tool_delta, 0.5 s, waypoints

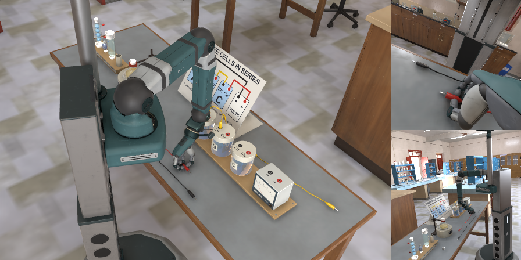R 21 1297 1136, 17 93 -31, -87 0 -49, 1, tips 18 35 106, 19 57 107, 7 44 68. Base. Camera 1293, 3 69 73, 100 -5 0

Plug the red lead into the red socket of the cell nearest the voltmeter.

R502500494501500499499t500505498i500494498m500500496 B500500500
